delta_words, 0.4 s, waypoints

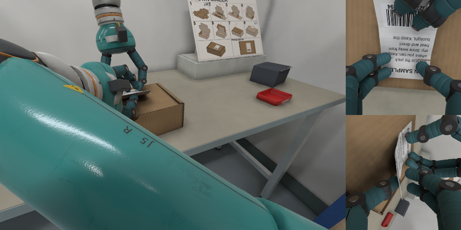R -94 140 310, 15 41 90, -24 -87 44, 7, tips 0 -13 145, 12 11 147, -12 12 146. L -120 156 379, 16 97 -18, -88 5 -48, 34, tips 0 26 146, 12 -25 147, -12 -25 147. Base. Head 0 33. Camera 252, 0 55 84, 100 0 0

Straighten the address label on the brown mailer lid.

R left 1 up 6 away 5 tipaway 1 open 51t500468498i500520500m500519501 L left 1 down 10 tipaway 0 open 2t500501501i500500500m500499501 B500500500 E498497
